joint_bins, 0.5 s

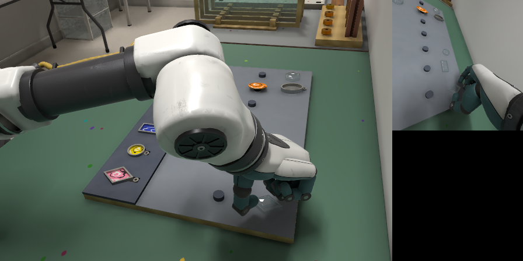R joints 48 33 51 44 -69 -36, 605 -500 28, 0 0 -100, 97 23 0, 17, tips 17 24 106, 17 70 108, 7 43 74, -9 41 66, -21 40 60. Torso joints 312. Base. Camera 434 -773 380, 23 78 -59, 94 -34 -8

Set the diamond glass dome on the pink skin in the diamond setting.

131 124 115 127 137 121 43 128 130 128 128 126 128 128 128 128 128 128 128 128 128 128 128 128 128 128
